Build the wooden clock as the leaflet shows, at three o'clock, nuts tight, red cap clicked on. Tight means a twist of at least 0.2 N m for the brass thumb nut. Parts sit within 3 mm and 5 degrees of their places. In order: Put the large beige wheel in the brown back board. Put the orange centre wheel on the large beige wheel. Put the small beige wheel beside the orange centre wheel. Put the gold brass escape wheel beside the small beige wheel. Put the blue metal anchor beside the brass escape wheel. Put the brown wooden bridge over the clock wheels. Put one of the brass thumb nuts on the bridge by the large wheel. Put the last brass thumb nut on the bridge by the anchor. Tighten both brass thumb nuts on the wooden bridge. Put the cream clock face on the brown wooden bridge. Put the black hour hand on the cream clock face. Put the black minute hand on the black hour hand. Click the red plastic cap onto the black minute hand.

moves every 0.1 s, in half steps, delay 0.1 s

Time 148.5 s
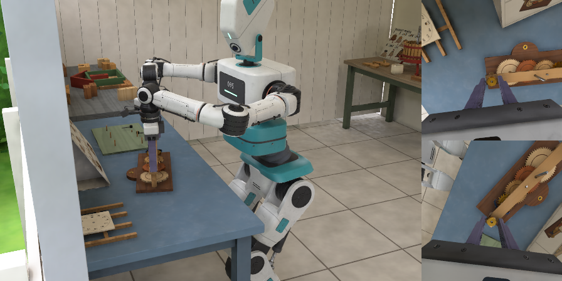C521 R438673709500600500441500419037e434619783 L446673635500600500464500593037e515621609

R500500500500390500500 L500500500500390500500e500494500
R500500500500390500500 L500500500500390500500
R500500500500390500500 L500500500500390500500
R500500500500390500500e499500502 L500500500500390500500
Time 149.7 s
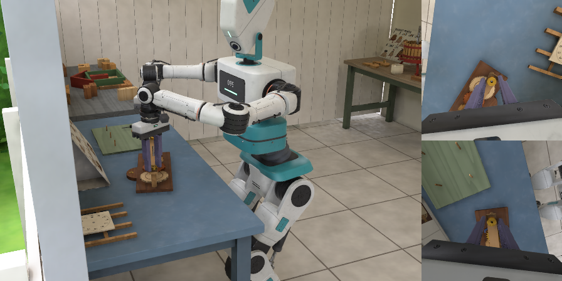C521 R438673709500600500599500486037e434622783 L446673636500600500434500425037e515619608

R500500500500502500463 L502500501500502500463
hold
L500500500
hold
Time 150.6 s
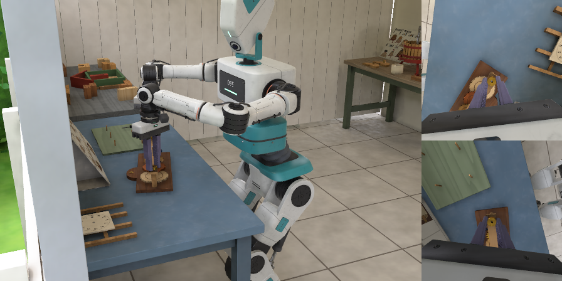C521 R438673709500600500598500479025e434622782 L447673636500600500429500430025e515619608

R500500500500606500500e499490502 L500500500500606500500e499500502
R500500500500610500500 L500500500500610500500
R500500500500610500500 L500500500500610500500
R500500500500610500500 L500500500500610500500
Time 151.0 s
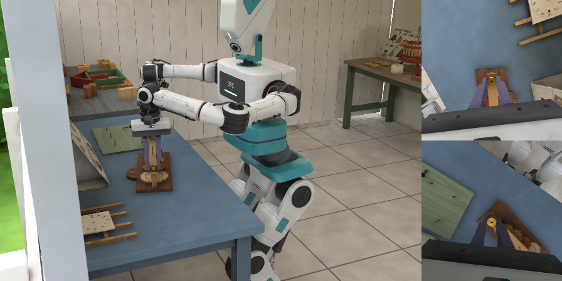C521 R438673709500600500554500416025e434620783 L447673636500600500400500501025e515619608

R500500500500610500500 L500500500500610500500
R500500500500610500500 L500500500500610500500
R500500500500610500500 L500500500500610500500
R500500500500610500500 L500500500500610500500
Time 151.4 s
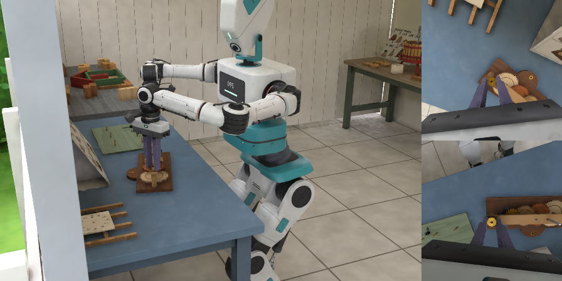C521 R438673709500600500474500403025e434620783 L447673636500600500433500574025e515620608

R500500500500610500500 L500500500500610500500
R500500500500612500500e500490504 L500500500500610500500
R500500500500612500500 L500500500500610500500
R501500498500610500500 L500500500500610500500
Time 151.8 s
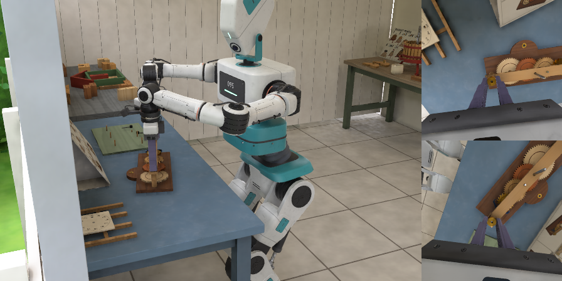C521 R438673709500600500416500445025e434619783 L447673636500600500499500600025e515619608

R501500498500610500500 L500500500500610500500
R500500500500610500500 L500500500500610500500
R500500500500610500500 L500500500500612500500
R500500500500610500500 L500500500500612500500
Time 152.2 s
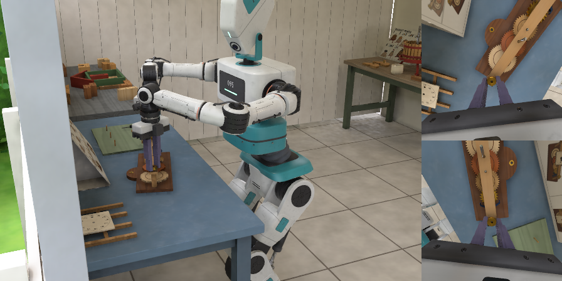C521 R438673709500600500406500535025e434618783 L447673636500600500580500560025e515619608

R498500499500610500500 L500500500500610500500
R498500499500610500500e501488503 L500500500500610500500
R498500499500610500500 L500500500500610500500
R498500499500612500500 L500500500500610500500
